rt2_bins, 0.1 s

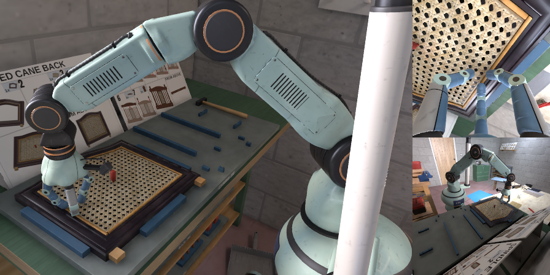R 471 302 62, 1 -9 -100, 4 100 -9, 24, tips 0 -23 147, 16 9 145, -17 10 146. Base. Camera -36 680 586, 38 -79 -48, -87 -48 10

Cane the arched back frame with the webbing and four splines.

0 128 128 138 129 129 128 124 128 128 128 131 130 127 125 130 127 128 128 128
